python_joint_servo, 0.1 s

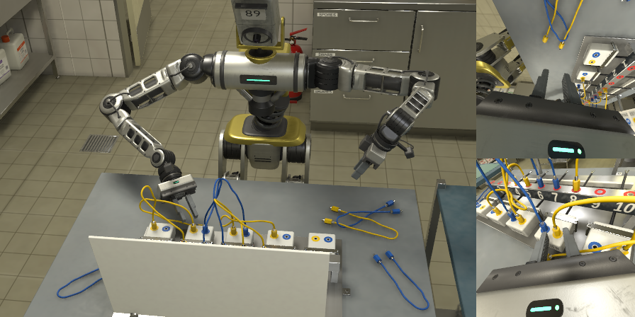R joints 36 64 -63 118 -159 22 43, 485 -167 81, 73 52 -45, 58 -81 1, 28. L joints 93 79 -86 102 -60 90 104, 379 319 203, -9 -47 -88, 98 -18 0, 28. Torso joints 414. Base. Camera 1820 221 1240, -81 -14 -57, -15 99 -4
right.servo_j([0.628, 1.121, -1.099, 2.057, -2.767, 0.386, 0.754])
right.gripper.move(0.028)
left.servo_j([1.626, 1.379, -1.504, 1.782, -1.053, 1.569, 1.819])
left.gripper.move(0.028)
torso.move(0.414)
base.move(0.000, 0.000, 0.000)

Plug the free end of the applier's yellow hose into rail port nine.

right.servo_j([0.685, 1.195, -1.097, 2.174, -2.603, 0.507, 0.672])
left.servo_j([1.623, 1.379, -1.506, 1.781, -1.055, 1.565, 1.816])
torso.move(0.416)
